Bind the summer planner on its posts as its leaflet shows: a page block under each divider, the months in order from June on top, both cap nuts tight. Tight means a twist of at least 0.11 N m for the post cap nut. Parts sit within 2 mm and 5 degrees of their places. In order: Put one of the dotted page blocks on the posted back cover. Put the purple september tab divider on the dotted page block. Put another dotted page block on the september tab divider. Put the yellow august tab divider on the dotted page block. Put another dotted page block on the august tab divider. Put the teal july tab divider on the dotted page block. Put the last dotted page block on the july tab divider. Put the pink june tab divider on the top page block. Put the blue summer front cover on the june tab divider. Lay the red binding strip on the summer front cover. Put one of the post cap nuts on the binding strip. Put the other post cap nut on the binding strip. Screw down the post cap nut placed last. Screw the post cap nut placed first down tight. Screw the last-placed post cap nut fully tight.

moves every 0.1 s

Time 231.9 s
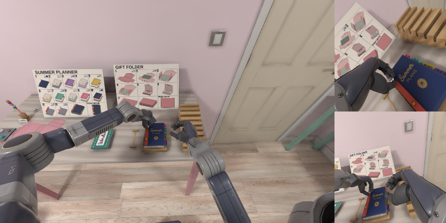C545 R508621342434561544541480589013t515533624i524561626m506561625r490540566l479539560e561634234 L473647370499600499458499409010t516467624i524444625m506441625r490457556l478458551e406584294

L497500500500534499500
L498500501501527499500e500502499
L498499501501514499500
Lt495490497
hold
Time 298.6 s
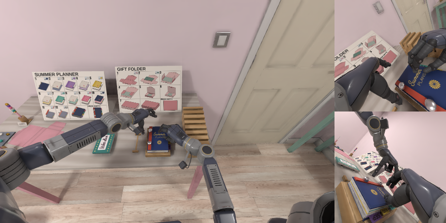C545 R496646355441564550451423541024t515528624i524566626m506566625r490540566l479539560e548635246 L476641369525594523450533420096t515510624i523399626m506395625r490460566l478461559e395587282

Rt500488502 L502500497496486501500t500485501m500512500
L502499498495483501500t500488500m500512500
L502499499496482501500t500488500i500507499m500512500
L501500498496483501500t500487500i500510500m500512500
L501500497495483501500t500488500i500511500m500512500
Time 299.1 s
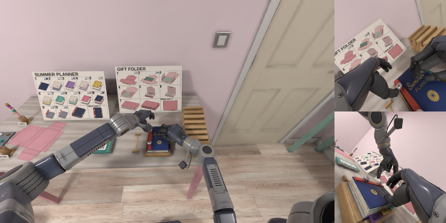C545 R496646355441564550451423541023t515528624i524566626m506566625r490540566l479539560e548635246 L476641368518596521476525406058t515488625i523413626m506416625r490460566l478461559e402601279

L502500498495483501500t500490500i500511500m500512500e515508507
Rt499488501 L502500498496483501500t500491500i500511500m500512500
L502500498496483501500t500491500i500512500m500511500
L502500497496483501500t500498500m500505500
L501500498495483502500t500497500i500506500m500504500
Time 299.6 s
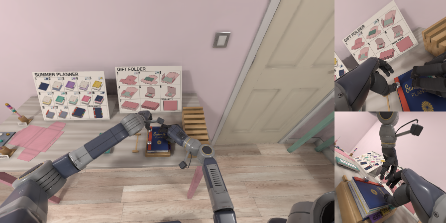C545 R496646355441564550451423541024t515528624i524566626m506566625r490540566l479539560e548635246 L477641367511598517508517402028t515474625i523430626m506433625r490460566l478461559e411605283

L502500498495483502500t500498499i500502499m500502499
Rt499488502 L502500498496483501500t500493498i500504499m500504499r500500498l501500499e517496515
L501500498496483501500t500499500i500502500m500501500r500501500l501500500
L501500498495484501500t500496500i500503500m500502500r500500499l501500499
L502500498495484501500t500494499i500504499m500503499r500500497l500500498
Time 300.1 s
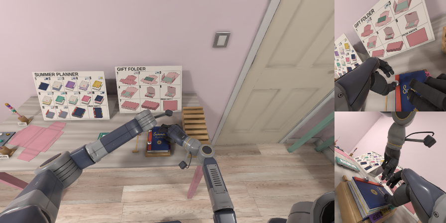C545 R496646355441564550451423541023t515528624i524566626m506566625r490540566l479539560e548635246 L477642365504599511539508408021t515471624i523435625m506435625r490460565l479461559e421604291

L501500498495483501500t500501500i500499500m500499500r500500501l500500501
L501501498495483501500
L501502498495483501500r500500502l500500502
L501503498496484501500
L501505498497487501500
